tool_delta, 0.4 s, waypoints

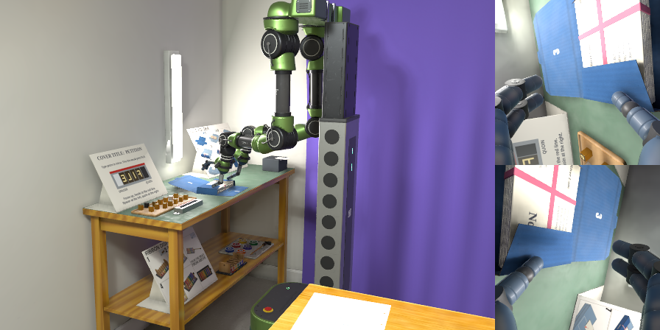R -120 532 2652, -79 62 -1, -62 -79 -1, 79, tips 0 -49 145, 12 48 147, -12 48 147. L -180 532 2497, -58 62 54, 45 79 -42, 80, tips 0 49 145, 12 -48 147, -12 -48 147. Base. Camera 618, 0 19 98, 100 -1 0

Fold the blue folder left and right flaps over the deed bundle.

R503503504505505495512t500490500i500509500m500509500 L501504494512499500501t500500500i500500500m500500500 B500500500
